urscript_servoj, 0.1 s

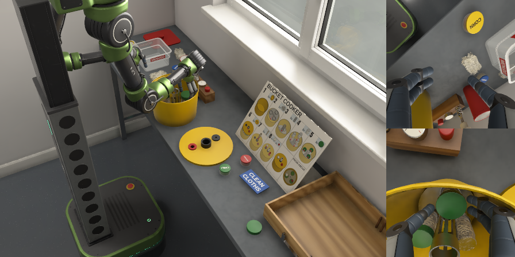R joints -23 10 86 39 -87 102, 477 22 906, 0 0 -100, 21 -98 0, 61, tips 0 -40 146, 12 38 147, -12 39 147. L joints -3 -35 121 -48 -47 -105, 359 279 917, 34 7 -94, 64 71 28, 65, tips 0 41 145, 12 -40 147, -12 -40 147. Torso joints 754. Base. Camera -252 -1405 2152, 35 65 -68, 88 -48 -1
servoj([-0.4013, 0.1705, 1.5004, 0.6810, -1.5241, 1.7823]) # right
rq_move(131) # right
set_thumb([0.000, -0.040, 0.146]) # right
set_index([0.012, 0.038, 0.147]) # right
set_middle([-0.012, 0.039, 0.147]) # right
servoj([-0.0522, -0.6054, 2.1138, -0.8353, -0.8251, -1.8358]) # left
rq_move(124) # left
set_thumb([0.000, 0.041, 0.145]) # left
set_index([0.012, -0.040, 0.147]) # left
set_middle([-0.012, -0.040, 0.147]) # left
set_torso([0.754])
set_base([0.000, 0.000, 0.0000])

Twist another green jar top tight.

servoj([-0.4016, 0.1699, 1.4943, 0.6809, -1.5179, 1.7796]) # right
rq_move(130) # right
set_thumb([0.000, -0.039, 0.146]) # right
servoj([-0.0531, -0.6051, 2.1134, -0.8365, -0.8257, -1.8351]) # left
set_base([0.000, 0.000, 0.0004])
